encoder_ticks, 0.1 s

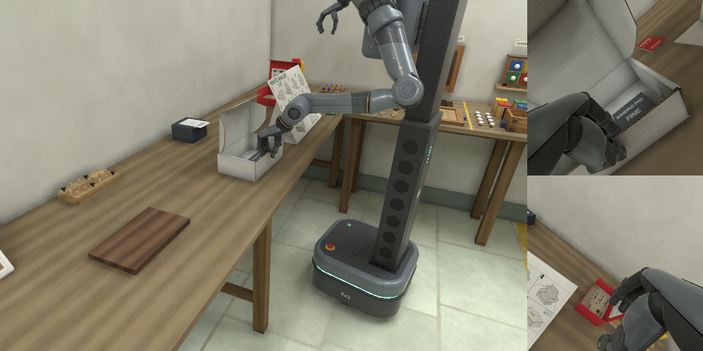R joints 12 44 10 139 51 -104 22, 475 -291 1207, 0 0 -100, 98 20 0, 43, tips 17 17 124, 26 76 125, 6 77 125, -15 78 121. L joints -40 17 12 117 29 -45 -8, 307 445 840, 0 0 -100, -99 -13 0, 0, tips 17 -36 123, 24 -51 124, 6 -51 125, -13 -51 121. Torso joints 795. Base. Camera -369 1452 1395, 50 -72 -47, -81 -58 2
2182,2549,2159,3628,2624,866,2304,43,17,17,124,26,76,125,6,77,125,-15,78,121,1597,2238,2180,3384,2378,1533,1954,0,17,-36,123,24,-51,124,6,-51,125,-13,-51,121,795,0,0,2048

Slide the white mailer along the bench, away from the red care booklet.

2183,2549,2158,3628,2623,865,2305,43,17,17,124,26,77,124,6,77,124,-15,78,121,1603,2237,2191,3375,2378,1533,1963,0,18,-49,119,23,-45,122,6,-47,122,-13,-48,121,795,0,0,2048
